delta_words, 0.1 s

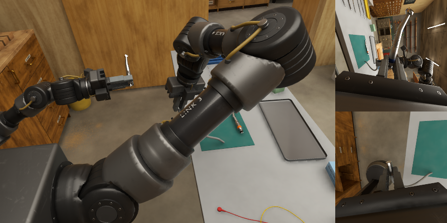R -5 523 627, -25 96 13, 92 19 34, 13. L -163 439 679, 97 3 24, 11 -94 -31, 15. Camera 1542, -5 65 76, 100 8 0

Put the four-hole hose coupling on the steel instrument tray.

R left 33 up 48 away 3 tipaway 3 cw 1 tipleft 7 close 13 L right 61 down 5 away 13 tipaway 0 close 14
